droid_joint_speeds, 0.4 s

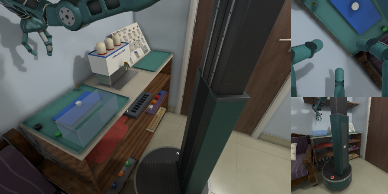R joints 13 67 44 -41 -102 -108, 641 -201 1108, 0 0 -100, 13 99 0, 65, tips 0 -41 153, 35 20 153, -35 20 152. Torso joints 744. Base. Camera 164 506 1362, 1 -79 -61, -100 1 -2

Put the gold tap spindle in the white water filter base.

[-0.01, 0.00, 0.00, 0.00, -0.01, 0.00, 0.57, 0.000, 0.000, 0.000, 0.000, 0.000, 0.000, 0.000, 0.000, 0.000, 0.000, 0.000, 0.000, -0.179]
